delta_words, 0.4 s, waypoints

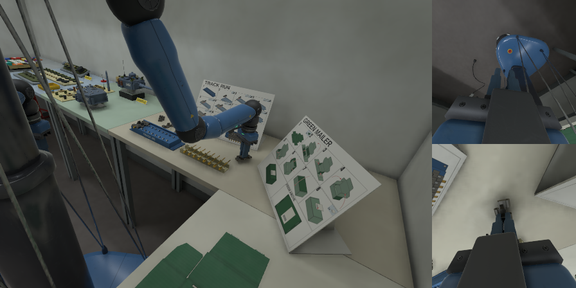R 178 511 834, 0 100 0, 49 0 -87, 7. L -592 459 646, 0 100 0, 100 0 -7, 17. Base. Camera 547, 5 49 87, 100 -9 0

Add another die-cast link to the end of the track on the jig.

R left 50 up 60 away 20 ccw 22 close 7 L right 1 down 1 tipaway 0 B500500500
